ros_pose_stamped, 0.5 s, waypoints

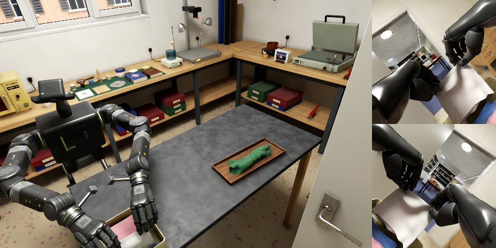R 835 -65 163, 58 22 -78, 72 30 62, 0, tips 16 44 121, 22 59 126, 4 57 125, -13 51 122, -27 53 109. L 834 33 164, 59 -22 -78, -72 31 -63, 0, tips 17 -45 122, 23 -56 127, 4 -52 125, -13 -47 121, -28 -49 109. Base. Camera 1283 -64 823, -70 47 -54, 60 80 -8
right_pose: {position: {x: 0.8351, y: -0.0645, z: 0.1633}, orientation: {x: 0.525, y: 0.784, z: 0.268, w: 0.192}}
right_gripper: {position: 0.0000}
right_thumb: {thumb_x: 0.0159, thumb_y: 0.0444, thumb_z: 0.1214}
right_index: {index_x: 0.0221, index_y: 0.0589, index_z: 0.1257}
right_middle: {middle_x: 0.0041, middle_y: 0.0566, middle_z: 0.1249}
right_ring: {ring_x: -0.0128, ring_y: 0.0515, ring_z: 0.1216}
right_little: {little_x: -0.0274, little_y: 0.0534, little_z: 0.1093}
left_pose: {position: {x: 0.8343, y: 0.0333, z: 0.1635}, orientation: {x: -0.522, y: 0.786, z: -0.270, w: 0.194}}
left_gripper: {position: 0.0000}
left_thumb: {thumb_x: 0.0172, thumb_y: -0.0447, thumb_z: 0.1220}
left_index: {index_x: 0.0230, index_y: -0.0560, index_z: 0.1267}
left_middle: {middle_x: 0.0038, middle_y: -0.0516, middle_z: 0.1248}
left_ring: {ring_x: -0.0126, ring_y: -0.0471, ring_z: 0.1214}
left_little: {little_x: -0.0280, little_y: -0.0494, little_z: 0.1090}
base: {forward: 0.0000, left: 0.0000, turn_left: 0.000}

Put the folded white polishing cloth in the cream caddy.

right_pose: {position: {x: 0.7996, y: -0.0649, z: 0.1206}, orientation: {x: 0.517, y: 0.778, z: 0.284, w: 0.217}}
right_gripper: {position: 0.0001}
right_thumb: {thumb_x: 0.0195, thumb_y: 0.0696, thumb_z: 0.1076}
right_index: {index_x: 0.0199, index_y: 0.0390, index_z: 0.1172}
right_middle: {middle_x: 0.0049, middle_y: 0.0480, middle_z: 0.1207}
right_ring: {ring_x: -0.0128, ring_y: 0.0514, ring_z: 0.1216}
right_little: {little_x: -0.0275, little_y: 0.0533, little_z: 0.1094}
left_pose: {position: {x: 0.7991, y: 0.0329, z: 0.1202}, orientation: {x: -0.515, y: 0.779, z: -0.285, w: 0.217}}
left_thumb: {thumb_x: 0.0192, thumb_y: -0.0710, thumb_z: 0.1078}
left_index: {index_x: 0.0190, index_y: -0.0327, index_z: 0.1160}
left_middle: {middle_x: 0.0047, middle_y: -0.0426, middle_z: 0.1200}
left_little: {little_x: -0.0279, little_y: -0.0494, little_z: 0.1090}
base: {forward: 0.0001, left: 0.0003, turn_left: 0.000}
